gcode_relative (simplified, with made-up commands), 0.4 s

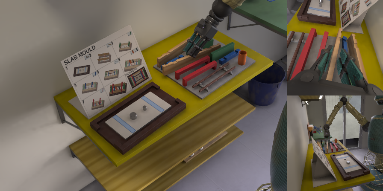R 726 -230 89, 26 64 -72, 93 -38 0, 24. Base. Camera -64 958 1141, 50 -54 -68, -77 -63 -7

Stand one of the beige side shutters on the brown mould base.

G91 G1 X-0.3 Y-0.1 Z-28.8 A-0.5 B-0.4 C0.0 S0.3
